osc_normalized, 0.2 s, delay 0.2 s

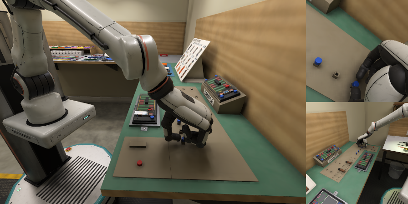R 722 -2 834, 0 1 -100, 94 34 0, 8, tips 24 45 154, 25 88 156, 9 61 105, -14 57 93, -31 56 84. Base. Camera 749 -343 1143, -32 83 -46, 93 37 1

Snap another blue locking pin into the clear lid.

[0.000, 0.000, 0.000, 0.000, 0.000, 0.000, 0.98, 0.000, 0.007, 0.000, 0.000, -0.009, 0.000, 0.000, 0.000, 0.000, 0.000, 0.000, 0.000, 0.000, 0.000, 0.000, 0.000, 0.000, 0.000]
